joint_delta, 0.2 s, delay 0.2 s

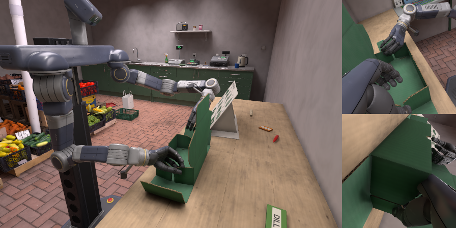R joints 63 -2 -55 106 54 -57 -130, 522 -129 60, 90 -2 -43, 3 100 3, 0, tips 14 41 124, 21 53 125, 3 54 126, -13 46 121, -28 49 110. L joints 34 71 -67 56 111 -97 -61, 503 142 130, -32 -14 -94, -1 99 -14, 46, tips 15 -17 124, 21 -78 125, 4 -78 125, -13 -78 122, -28 -80 109. Torso joints 561. Base. Camera 672 -700 503, -29 89 -34, 95 31 1

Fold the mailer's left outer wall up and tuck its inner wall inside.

R501493502482501498481500t505528486i499485493m501490495r501501501l500501500 L637441529579501573469504t500502500i500498500m500498500r500498500l500499500 T498 B500500500
